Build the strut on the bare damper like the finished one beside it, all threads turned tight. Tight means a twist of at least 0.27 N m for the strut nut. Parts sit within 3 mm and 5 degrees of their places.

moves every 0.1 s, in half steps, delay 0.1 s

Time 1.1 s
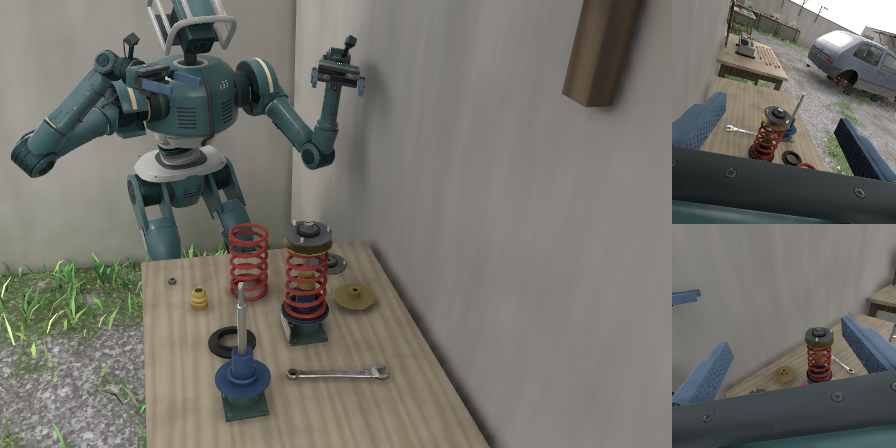C530 R422627621592507463463490407110e324678620 L513632648501506400401487498110e501702704

hold
B500499501
B499497502
B498495504
B496492507
B495489510
B494486512
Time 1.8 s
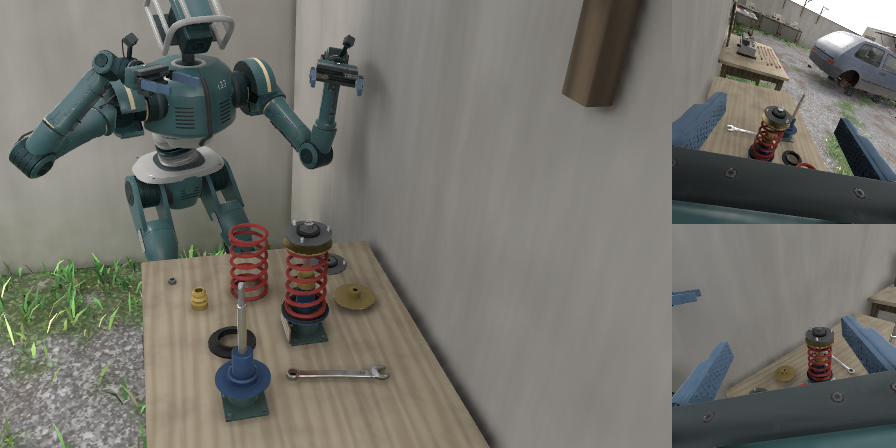C530 R421627621593507464465490407110e323678619 L512632649502506400401487497110e499702705

B494484514
B493481516
B491479518
B490477520
B490475522
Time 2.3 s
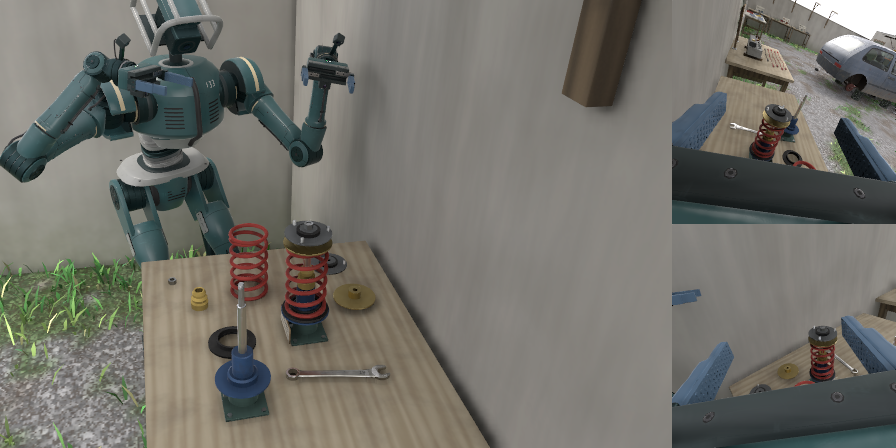C530 R418627620595507469470490405110e320678612 L506632653508506401401487491110e490702709

B489472524
B488470525
B488469527
B487467528
B487466529
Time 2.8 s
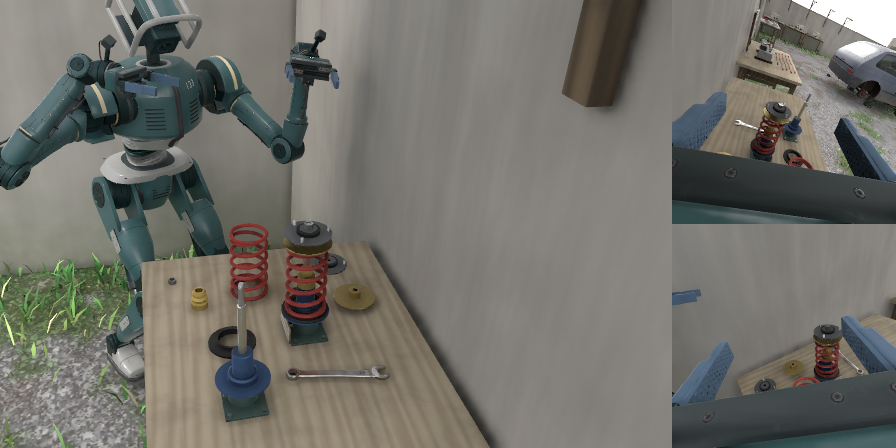C530 R412627618597507478479490403110e315678601 L497631660517506402403487482110e476702713

B486464530
B486463532
B485462533
B485462533
B485461533
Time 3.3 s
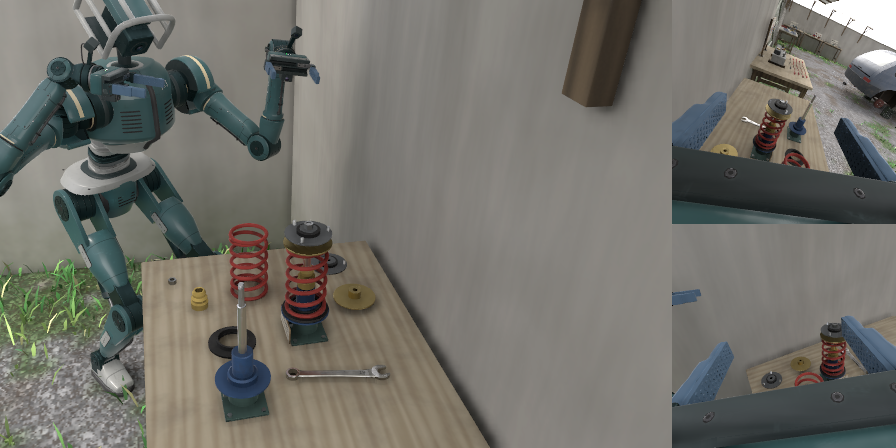C530 R404627615599507490491490401110e310678586 L484632666529506405405487470110e457702717

B485461534
B485461534
B485461533
B484460533
B485461533
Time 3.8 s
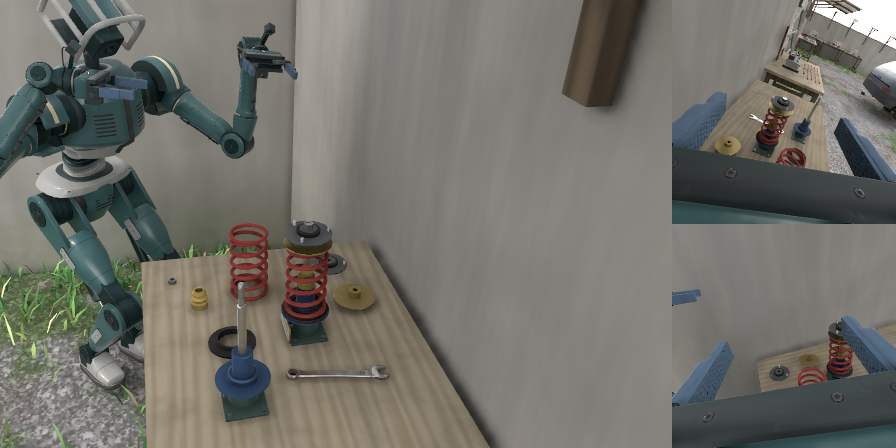C530 R398627611600507502503490401110e307678569 L471632671540506409410487460110e436702718

B485462533
B485463532
B486464531
B487465530
B487466529
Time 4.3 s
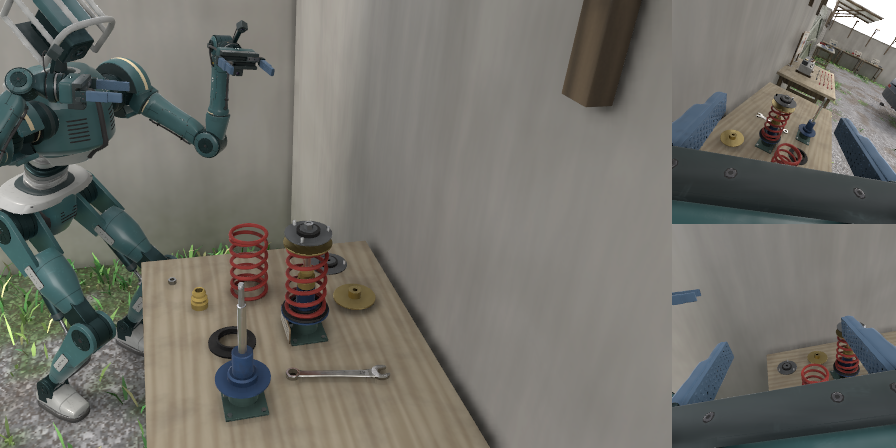C530 R391627605599507514515490402110e307678553 L455631675551506414415487448110e415702717

B487468528
B488470526
B489471525
B489473523
B490476521
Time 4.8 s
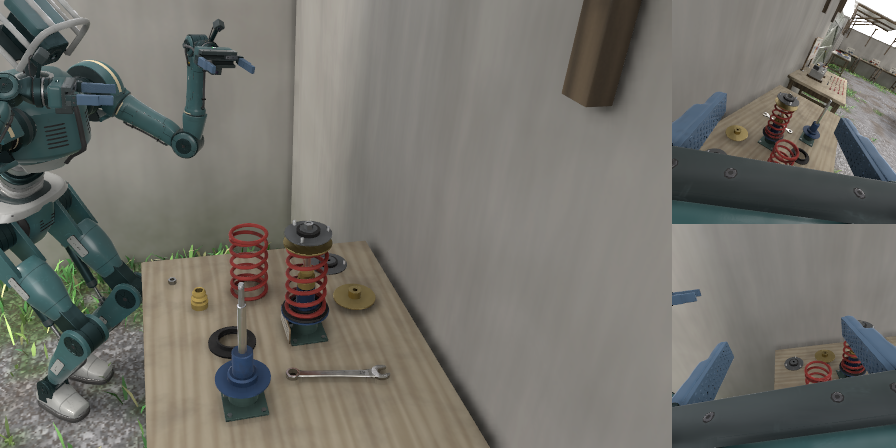C530 R386627600596507526527490404110e308678540 L441632676561506421422487439110e398702714

B491478519
B492480517
B493482515
B494485513
B495487511
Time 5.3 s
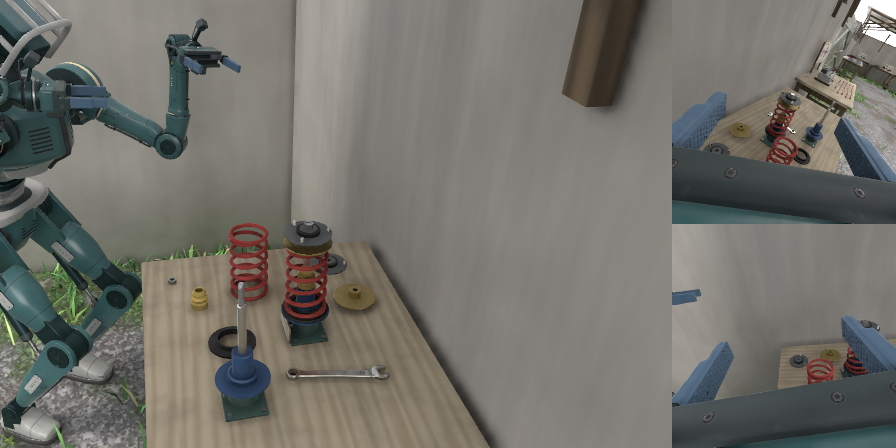C530 R382627596594507533533490406110e309678530 L433631676567506426427487433110e387702711

B496490509
B497493506
B498496504
B499498502
hold
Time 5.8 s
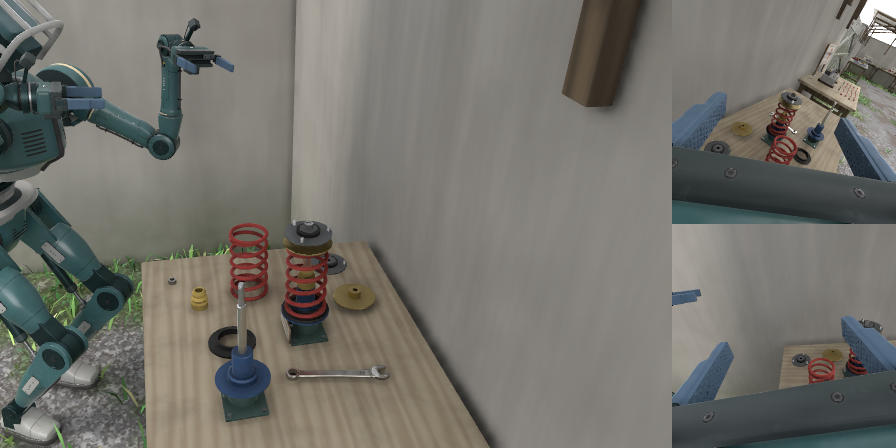C530 R381627594593507536536490407110e310678527 L429632676569506428429487431110e382702709

B500497501
B501495502
B502493502
B502492503
B503490504
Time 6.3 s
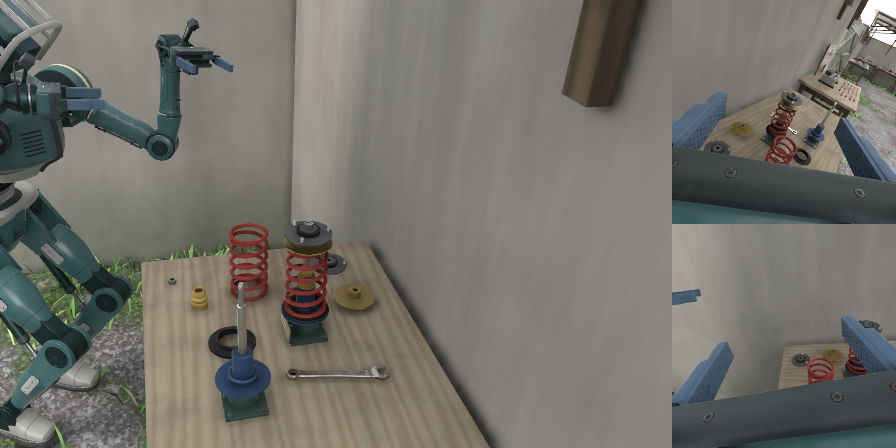C530 R382627593593507536537490408110e311678525 L429631675569506428429487431110e382702708

B503488505
B504486506
B504484506
B504482507
B505480507
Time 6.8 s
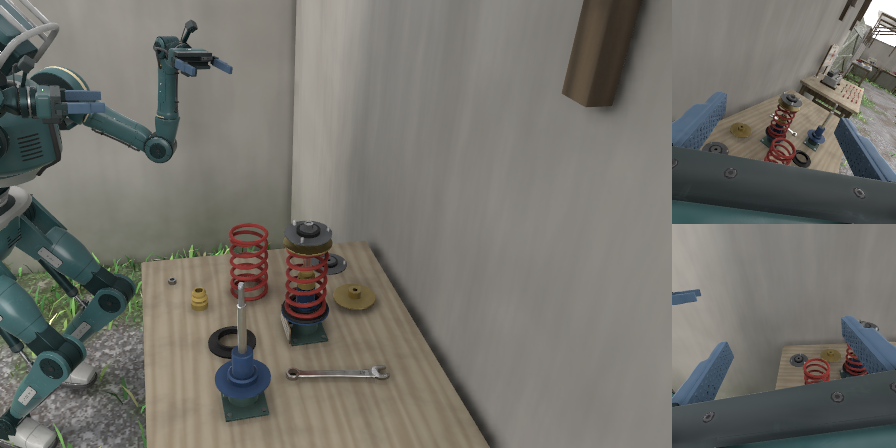C530 R383627588592507538538490408110e314678518 L429632671570506429430487429110e381702702

B506479508
B506478509
B506476510
B507474510
B507473510
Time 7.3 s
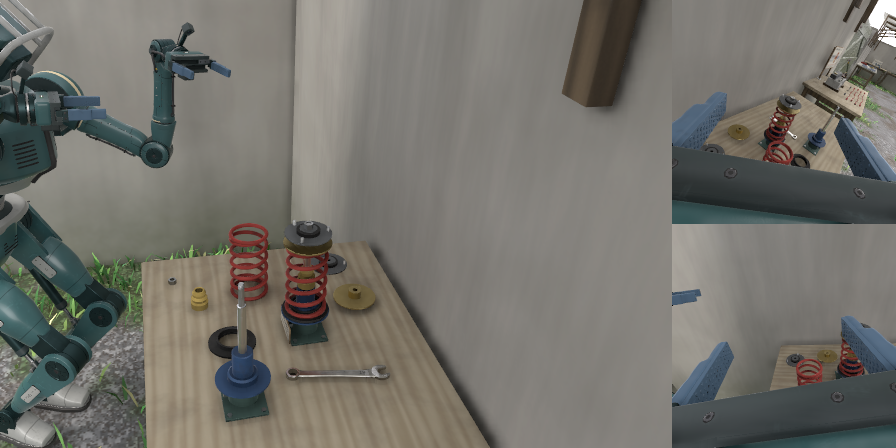C530 R386627578591507541542490410110e319678506 L429632663573506432433487427110e380702693

B508472511
B508470512
B508469512
B508468512
B509467513
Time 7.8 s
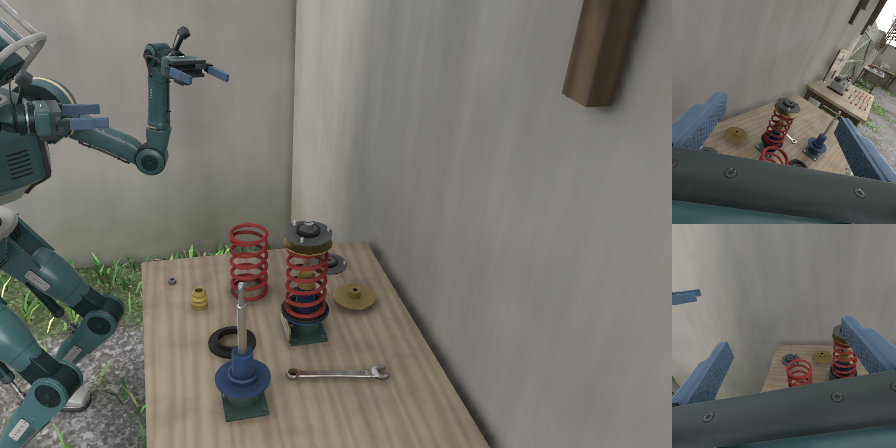C530 R390627567589507545545490411110e327678491 L430632653575506435436487424110e380702680

B510466514
B510465514
B510464514
B510463514
B510462515
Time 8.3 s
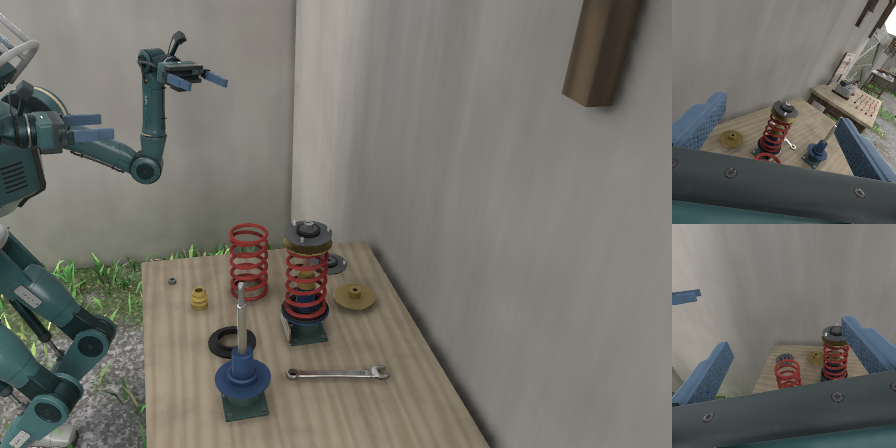C530 R397627551586507550550490414110e337678473 L431632640579506439440487421110e380702665

B510462515
B510461515
B510461515
B511461516
B511461516
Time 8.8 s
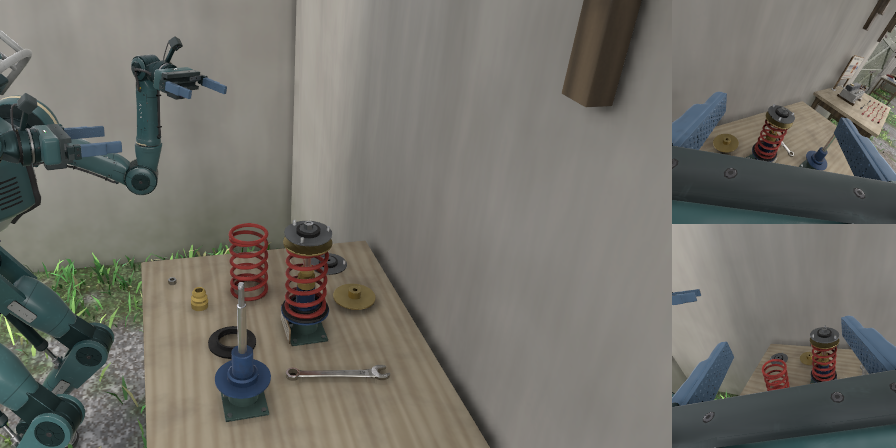C530 R404627537584507554555490417110e349678454 L433632627582506443444487418110e381702648

B511460515
B511460515
B511460516
B510460516
B510461515
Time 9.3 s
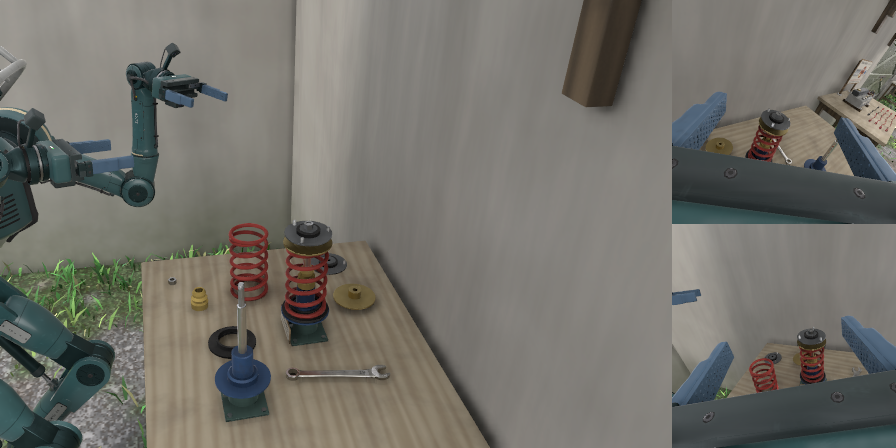C530 R413627520580507560560490421110e363678436 L437632612586506449450487414110e383702631

B511461515
B511462515
B510462515
B510463515
B510463514
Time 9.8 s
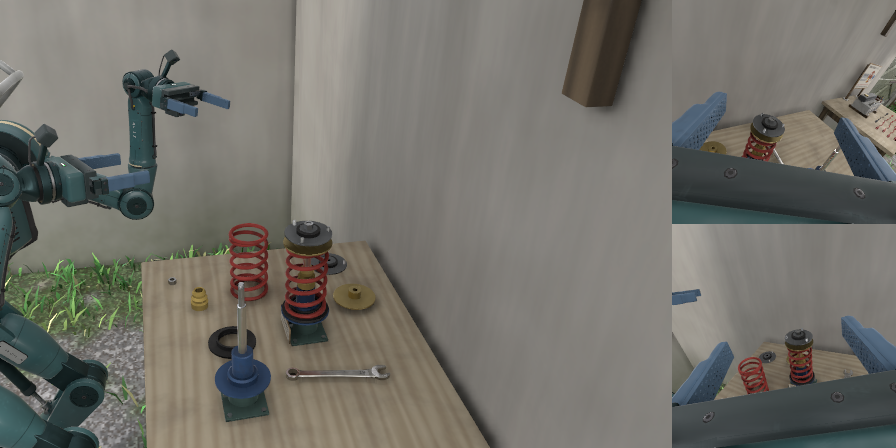C530 R423627505576507564565490424110e378678418 L441632598589506454455487412110e386702614

B510464514
B509465514
B509466513
B509467513
B509468513
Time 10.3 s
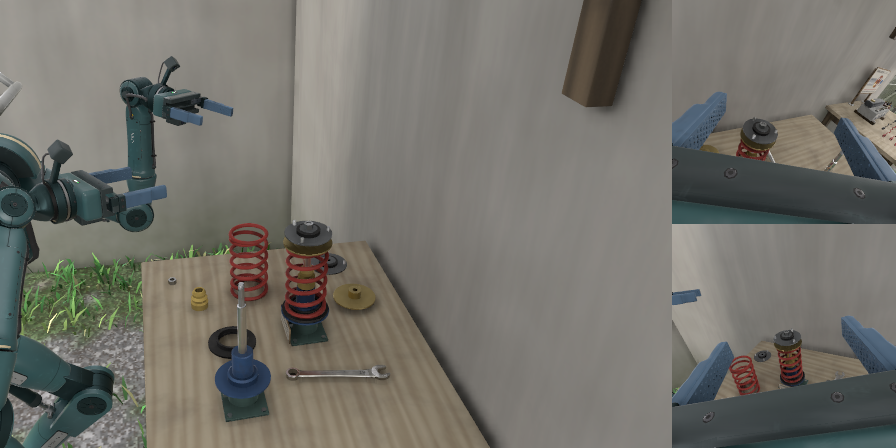C530 R432627492573507568569490428110e392678403 L445632586591506459460487409110e390702599

B508470512
B507471511
B507472511
B507473511
B507475510
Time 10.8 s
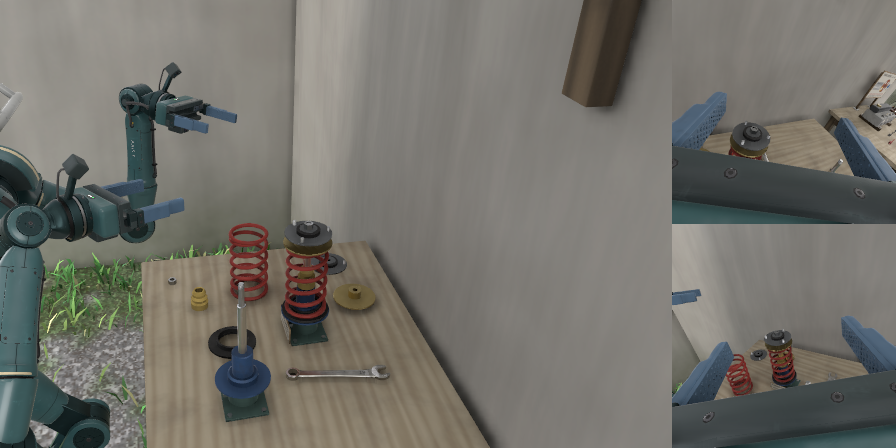C530 R441627482569507572572490431110e405678390 L450631576593506463464487408110e393702586

B507476509
B506478508
B505480508
B505481507
B504483507
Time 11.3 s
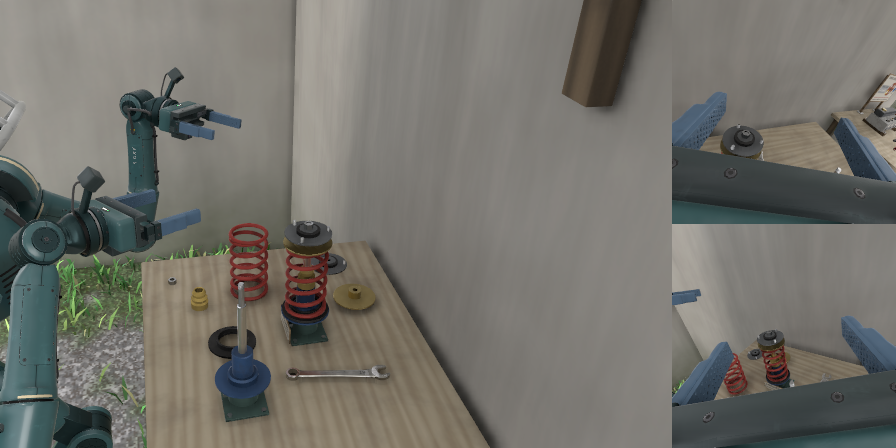C530 R448627474567507574574490434110e415678381 L453632568594506467468487406110e397702577

B504485506
B504487505
B503488504
B502490504
B502492503
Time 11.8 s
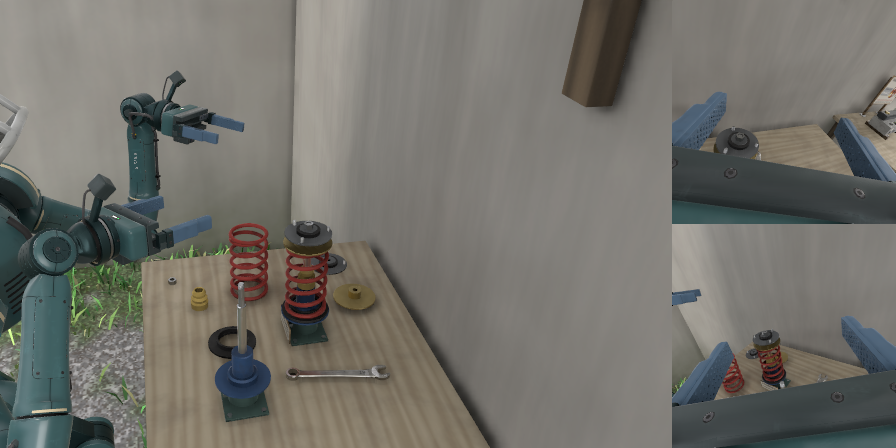C530 R453627469565507575576490435110e421678376 L456632564595506469470487406110e399702571

B502494503
B501496502
hold
hold
hold
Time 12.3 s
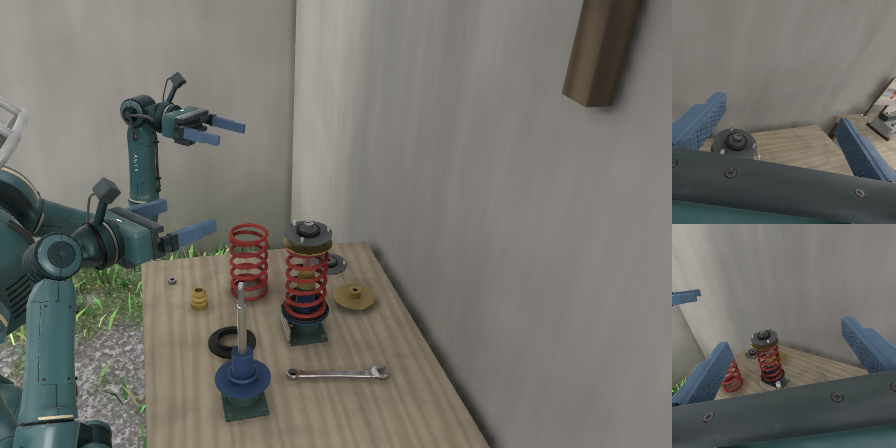C530 R454627467565507576576490436110e424678374 L457632562595506469470487405110e400702569

hold
hold
L499520496501500502480
L498546492504502505500
L497570490507504508500
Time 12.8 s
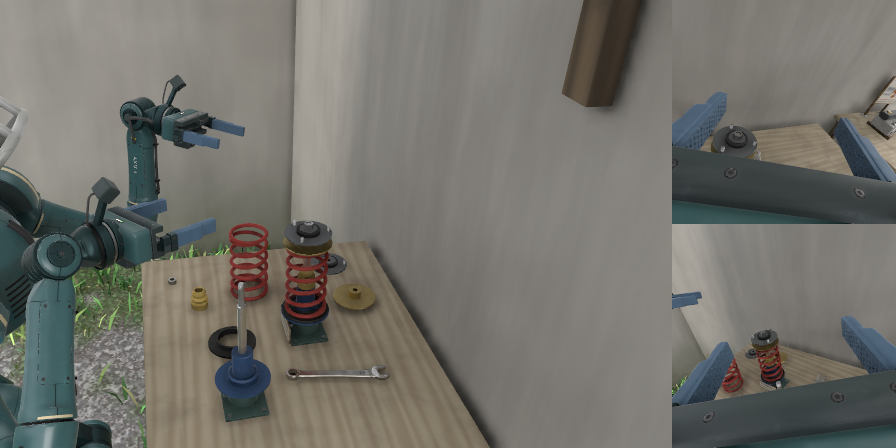C530 R454627467565507576576490436110e424678374 L456635562595508469470487405105e399704568

L496588487507504510500e464558486
L493598485508504512500e458564479
L493602485508504512500e452564479
L495604485508506512500e446560481
L495602483508506512500e442556482
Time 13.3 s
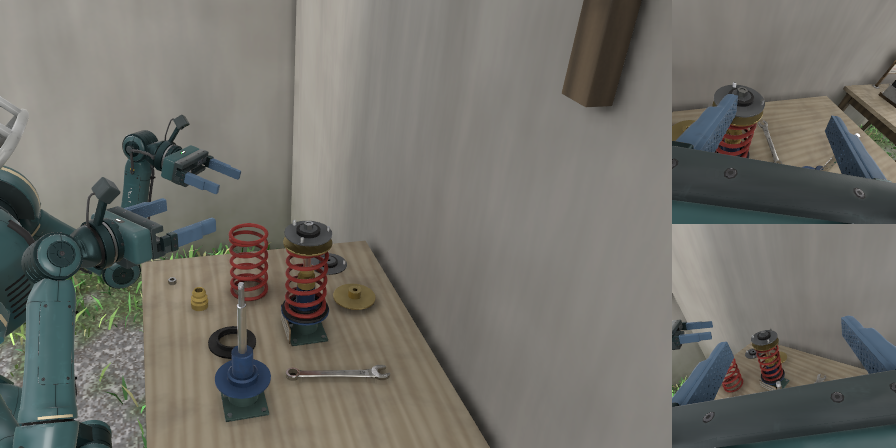C530 R454627467565507576576490436110e424678374 L455660558592520467468491406090e388720564

L493602483509504514500e440552483
L493602485509504514500e440548481
L495602485508506512500e439542479
L495602485508506512500e437538478
L493602485508504512500e437534480
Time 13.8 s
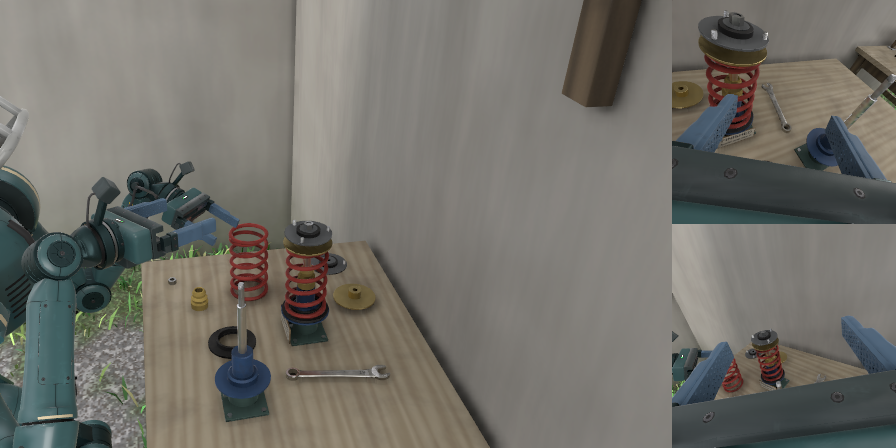C530 R454627467565507576576490436110e424678374 L454689553587533465464494407090e371734559

L493604483508504512500e440530481
L493604485510504514500e442524482
L493602485510504514500e447518483
L493602485509506514500e449514484
L495600485509506514500e456510486
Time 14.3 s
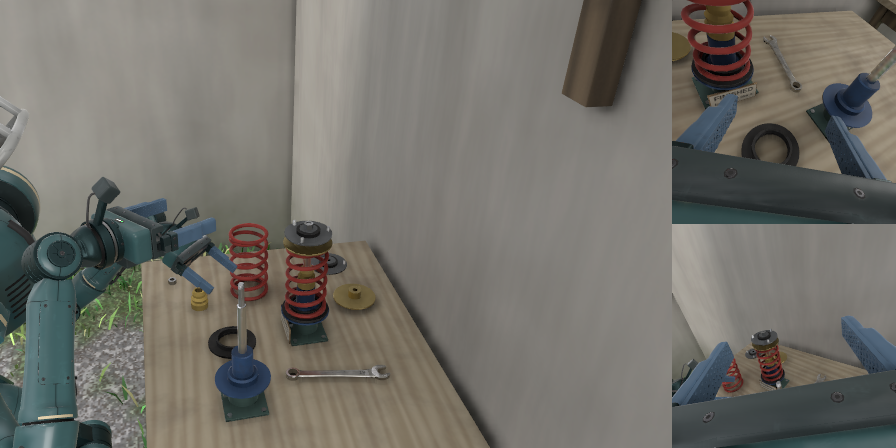C530 R454627467565507576576490436110e424678374 L452718549581547465461498408090e355742553

L500596485508504512500e465508488
L504588486507504510500e476508489
L507566489506502506500
L508542491504502505500
L503520497
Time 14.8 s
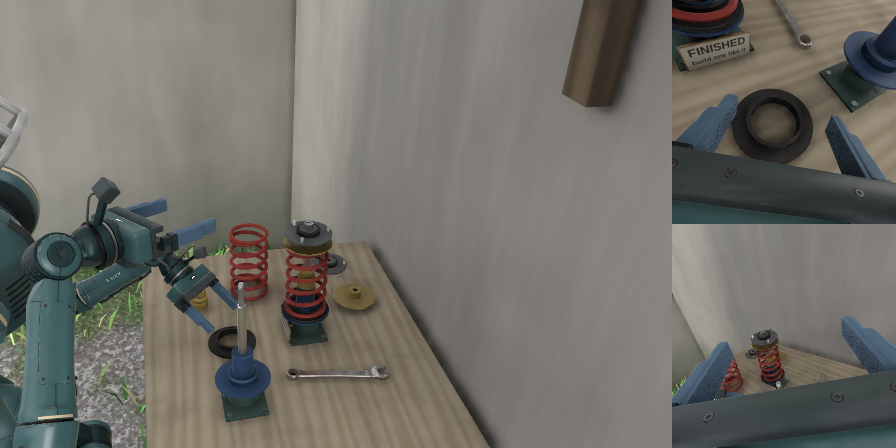C530 R454627467565507576576490436110e424678374 L453740546575557465458500409090e346744550

hold
L500500500
hold
L502502499
L510516499
L518532497
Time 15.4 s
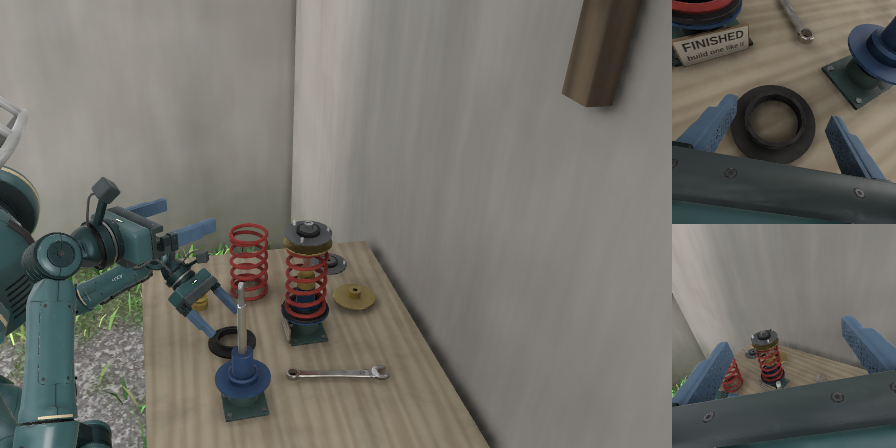C530 R454627467565507576576490436110e424678374 L454742545574557465457500410090e346744550

L520538496
L517536495
L513528494
L509520495
L505512496
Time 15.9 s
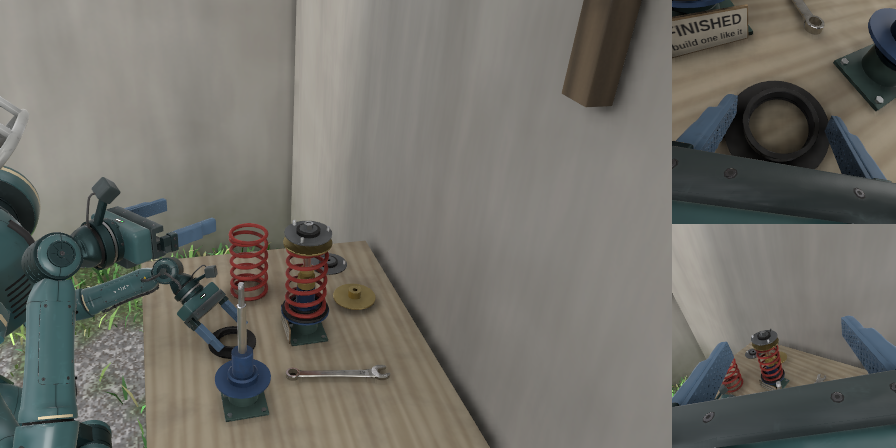C530 R454627467565507576576490436110e424678374 L458751544574557465457500410090e347744549

hold
hold
hold
L500500500500500500479
hold
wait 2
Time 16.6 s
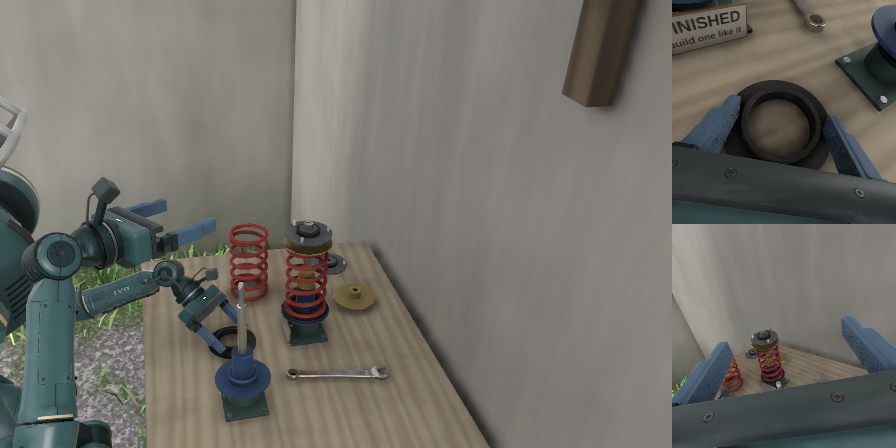C530 R454627467565507576576490436110e424678374 L459752544574557465457500410080e347744548

hold
hold
L500488500e505500494
L500468500e511498496
L500446500e520496504
